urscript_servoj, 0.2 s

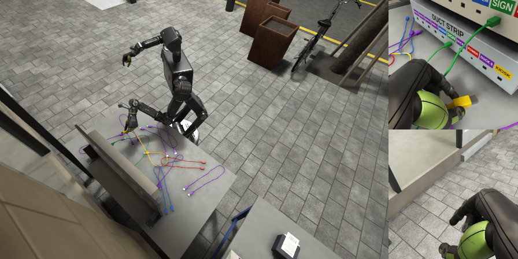R joints 104 112 -114 123 60 -37 78, 396 -450 184, 40 46 -79, 75 -67 -1, 18, tips 15 23 125, 15 69 125, 6 44 74, -10 40 66, -21 39 60. L joints 24 6 -15 109 -38 -110 103, 515 287 139, 57 9 -82, 14 -99 -1, 3, tips 16 -35 124, 15 -60 125, 7 -46 62, -10 -44 55, -23 -42 50. Torso joints 459. Base. Camera 378 1156 1310, -26 -51 -82, -93 35 8
servoj([1.8171, 1.9542, -1.9823, 2.1438, 1.0473, -0.6372, 1.3629]) # right
rq_move(207) # right
set_thumb([0.015, 0.023, 0.125]) # right
set_index([0.015, 0.069, 0.125]) # right
set_middle([0.006, 0.044, 0.074]) # right
set_ring([-0.010, 0.040, 0.066]) # right
set_little([-0.021, 0.039, 0.060]) # right
servoj([0.4114, 0.1093, -0.2611, 1.9108, -0.6639, -1.9163, 1.7992]) # left
rq_move(246) # left
set_thumb([0.016, -0.035, 0.124]) # left
set_index([0.015, -0.060, 0.125]) # left
set_middle([0.007, -0.046, 0.062]) # left
set_ring([-0.010, -0.044, 0.055]) # left
set_little([-0.023, -0.042, 0.050]) # left
set_torso([0.459])
set_base([0.000, 0.000, 0.0000])

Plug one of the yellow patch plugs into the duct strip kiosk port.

servoj([1.8177, 1.9541, -1.9825, 2.1455, 1.0465, -0.6380, 1.3642]) # right
set_thumb([0.015, 0.023, 0.124]) # right
set_index([0.015, 0.070, 0.125]) # right
set_middle([0.006, 0.044, 0.073]) # right
set_little([-0.021, 0.039, 0.059]) # right
servoj([0.5029, 0.0102, -0.2713, 1.6127, -0.7451, -1.8520, 1.9812]) # left
rq_move(255) # left
set_thumb([0.018, -0.049, 0.119]) # left
set_index([0.018, -0.046, 0.120]) # left
set_middle([0.007, -0.045, 0.062]) # left
set_ring([-0.010, -0.043, 0.056]) # left
set_little([-0.022, -0.042, 0.050]) # left
set_base([0.000, 0.000, 0.0001])
